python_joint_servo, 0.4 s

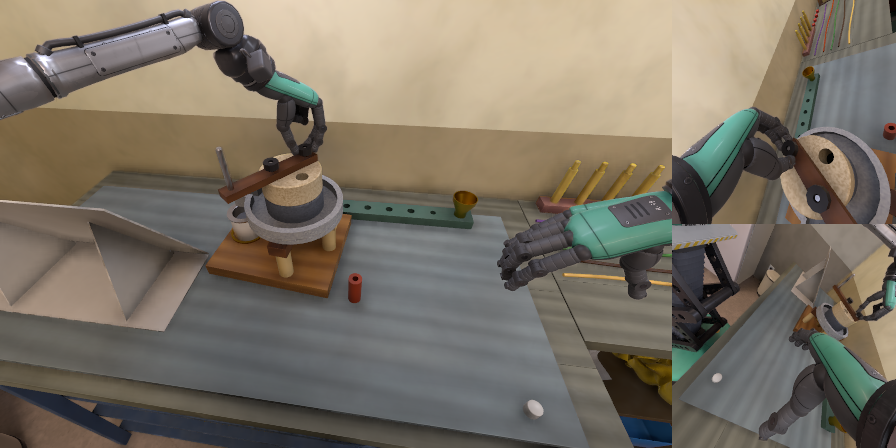R joints 78 81 -69 115 121 -75 -60, 383 -245 216, 0 0 -100, -1 100 0, 96, tips 15 -27 114, 21 120 115, 4 120 116, -13 121 113, -28 117 92. L joints 103 41 -93 75 107 -59 -20, 617 144 264, 1 0 -100, -63 77 0, 16, tips 14 -31 124, 24 -64 126, 5 -58 125, -11 -43 55, -22 -42 51. Torso joints 279. Base. Head 8 38. Camera 123 11 539, 72 11 -68, 14 -99 -1
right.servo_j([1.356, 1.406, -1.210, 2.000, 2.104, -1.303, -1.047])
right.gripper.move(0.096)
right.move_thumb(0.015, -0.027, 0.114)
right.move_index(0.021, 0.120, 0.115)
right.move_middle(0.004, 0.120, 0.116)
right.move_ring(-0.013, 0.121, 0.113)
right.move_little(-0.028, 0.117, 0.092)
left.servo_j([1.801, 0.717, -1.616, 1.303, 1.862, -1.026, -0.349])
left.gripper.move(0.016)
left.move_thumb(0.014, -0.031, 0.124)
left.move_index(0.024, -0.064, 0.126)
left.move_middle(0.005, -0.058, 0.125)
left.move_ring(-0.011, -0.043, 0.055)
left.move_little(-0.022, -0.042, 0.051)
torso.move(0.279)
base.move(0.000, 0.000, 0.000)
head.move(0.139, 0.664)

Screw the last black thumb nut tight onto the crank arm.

right.servo_j([1.356, 1.403, -1.210, 1.998, 2.103, -1.303, -1.045])
right.move_thumb(0.015, -0.028, 0.114)
right.move_middle(0.004, 0.121, 0.116)
right.move_little(-0.029, 0.118, 0.092)
left.servo_j([1.856, 0.747, -1.685, 1.417, 1.689, -0.968, 0.025])
left.gripper.move(0.003)
left.move_thumb(0.015, -0.030, 0.124)
left.move_index(0.024, -0.064, 0.125)
left.move_ring(-0.010, -0.043, 0.055)
left.move_little(-0.022, -0.041, 0.051)
head.move(0.136, 0.662)
